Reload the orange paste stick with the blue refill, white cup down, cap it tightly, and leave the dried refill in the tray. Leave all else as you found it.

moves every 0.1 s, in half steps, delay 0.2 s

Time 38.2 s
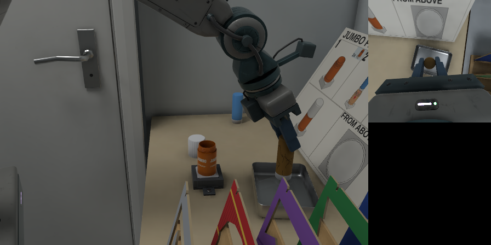C524 R550575397546588511523500403029e444487381

R500536500
R498538500
R500532500
R500522500
R500510500
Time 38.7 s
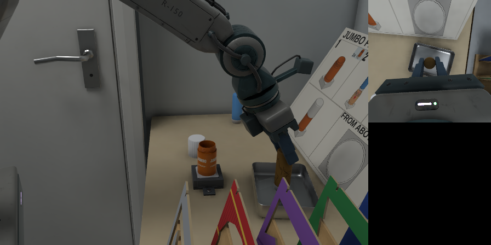C524 R550581397546588511523500403029e447488381

hold
hold
R498506500500500502532
hold
R500502500500500500500
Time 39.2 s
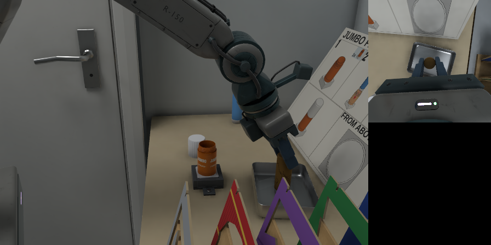C524 R550584397546588511523500403031e448489381

hold
R496488498
R488474496
R476456503
R467442519500496500500
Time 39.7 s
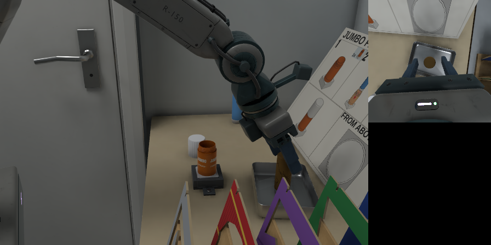C524 R550584397546588511523500403061e448489381

R468448549500492500500
R477474583500488500500
R488496603500486500500
R490502608500486500500
R488502609500486500500
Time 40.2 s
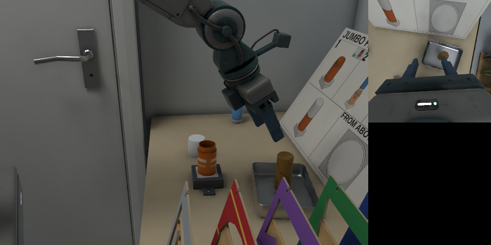C524 R543573407545588513528500404061e439484384

R488502611500484500500
R490502610500484500500
R490502608500486500500
R488502609500486500500
R488502611500484500500
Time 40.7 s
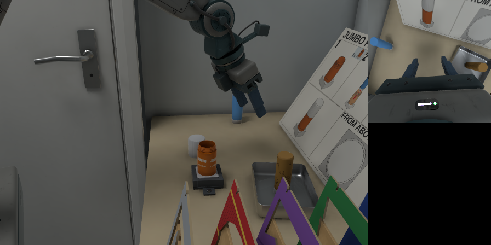C524 R540573440543588520543500410061e441486394

R488502611502484500500
R488502609502486500500
R490504606500486500500
R492510604500486500500
R499518582500488500500
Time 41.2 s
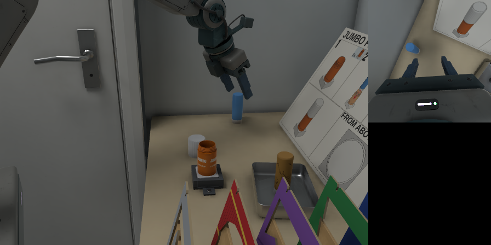C524 R536574469539588526554500416061e445492406

R506526548
R509524520
R506512506
hold
R500498500
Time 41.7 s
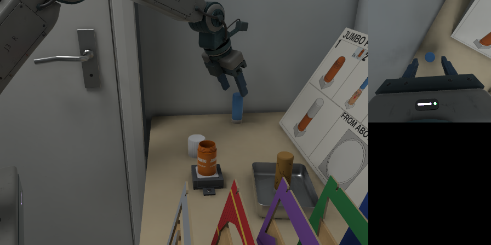C524 R537579485537589528560500420061e450500415

hold
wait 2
R508512504
R514524509
R514530511
R510526510
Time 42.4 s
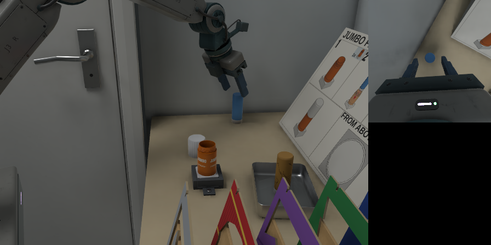C524 R537580485538588528560500420061e451501416

R506514504
hold
hold
hold
hold
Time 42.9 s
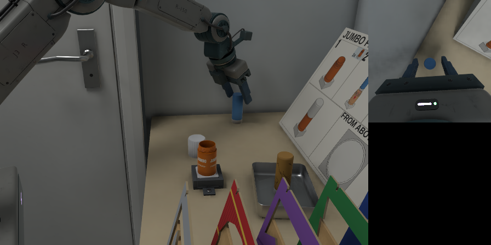C524 R540585487538588528560500420061e454505418

R500500500502500500460
R500500500502500500460
R500500500500500500460
R500498500500500500469
hold
hold
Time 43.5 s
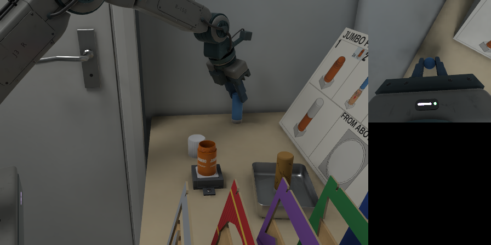C524 R540585487537588528560500420029e454505418

R500490500
R500472500
R500446500
R500420498
R498406490
R493402476500504500500
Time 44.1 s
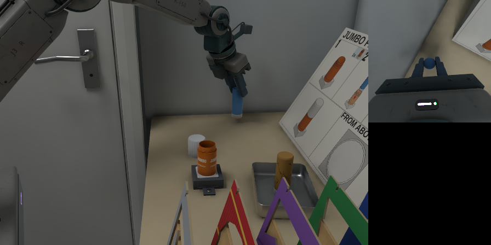C524 R540579487537588529560501420029e453503417

R486416453498508500500
R477438429498510500500
R468464411500512500500
R466484401500514500500
R466496399500514500500
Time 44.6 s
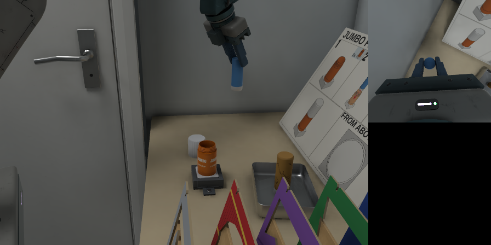C524 R537557477539588526556500417029e445493410

R466500399500514500500
R466500399500514500500
R464498399498514502500
R464498399498514502500
R466500399500514500500
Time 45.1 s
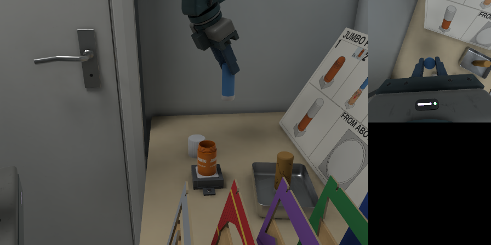C524 R528555450543588522545500411029e430481395

R466500397500514500500
R466500399498514502500
R468506407498514502500
R473520421500512500500
R482530447500508500500
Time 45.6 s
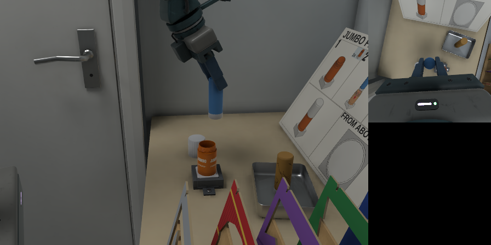C524 R518555423545588516533500405029e415475385

R491532474
R498524494
R500512500
hold
hold
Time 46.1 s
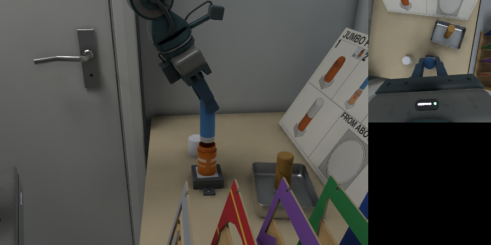C524 R514562411545588513527500404029e411474382

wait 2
R500500500
R498504500
R498510500
R500514500
R500510500
